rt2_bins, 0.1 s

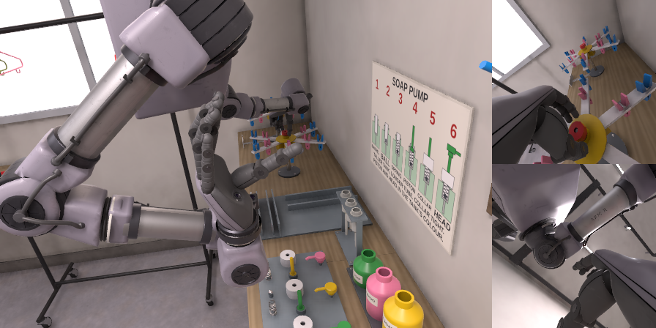R 70 -301 593, 60 -28 75, -75 12 65, 96, tips 15 -12 123, 26 105 124, 5 106 125, -16 106 122, -40 102 103. L 411 624 198, 0 0 -100, 25 -97 0, 43, tips 15 -17 125, 23 -74 125, 5 -74 125, -11 -40 66, -27 -38 60. Base. Camera -25 -702 747, 17 88 -44, 96 -25 -14

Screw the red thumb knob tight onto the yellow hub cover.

0 128 128 128 128 128 128 0 128 128 128 128 128 128 128 128 128 128 128 128 128 128 128 129 129 128 128 128 128 147 128 128 128 128 128 128 128 128 128 128 128 128 128 128 128 128 128 128
